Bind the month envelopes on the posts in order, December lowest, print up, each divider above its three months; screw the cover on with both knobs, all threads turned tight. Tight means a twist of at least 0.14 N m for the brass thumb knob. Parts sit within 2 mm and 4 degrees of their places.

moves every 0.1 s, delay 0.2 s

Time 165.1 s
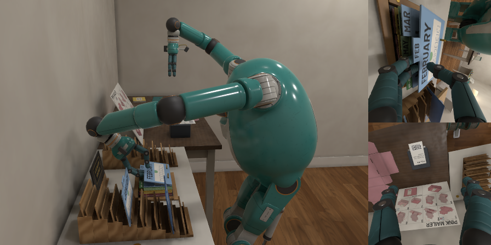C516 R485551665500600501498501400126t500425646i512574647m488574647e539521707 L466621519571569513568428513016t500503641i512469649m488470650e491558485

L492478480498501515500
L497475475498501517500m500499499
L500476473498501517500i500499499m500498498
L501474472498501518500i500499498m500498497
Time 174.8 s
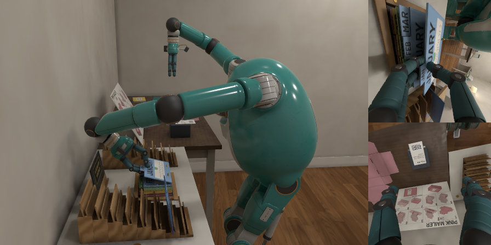C516 R485551665500600501498501400126t500425646i512574647m488574647e539521707 L466620519574567511566425510000t500502643i512488649m488488649e490558488

Lt500501498i500488500m500488500
Lt500502497i500490499m500490499
Lt500503496i500491498m500491498
Lt500501499i500488500m500488500
Lt500500501i500488501m500488501
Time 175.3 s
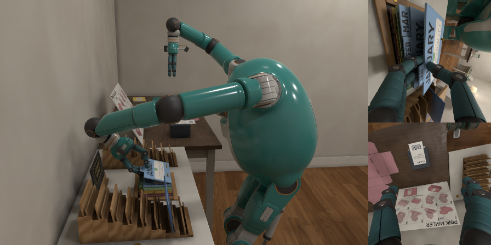C516 R485551665500600501498501400126t500425646i512574647m488574647e539521707 L466621519574567511566425510003t500502641i512481649m488481649e490558488

Lt500499502i500492501m500492501
Li500497501m500497501
Lt500499501
hold
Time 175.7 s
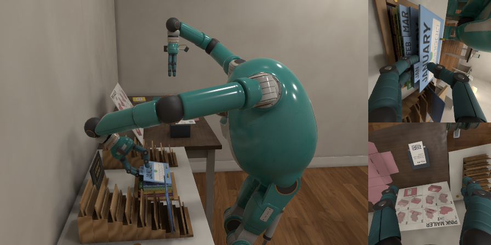C516 R485551665500600501498501400126t500425646i512574647m488574647e539521707 L466621519574567511566426511016t500503641i512469649m488469649e490558488

hold
hold
L492496499500500504500
L486492496499500508500
L491487487499500512500
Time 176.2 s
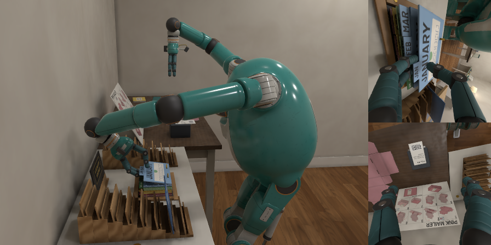C516 R485551665500600501498501400126t500425646i512574647m488574647e539521707 L466621519574567511566426510016t500502642i512469650m488469650e490558488

L501484479498500515500
L510481473498500517500
L514481472498501518500i500499499m500499499
L516482472498501518500i500499498m500499498
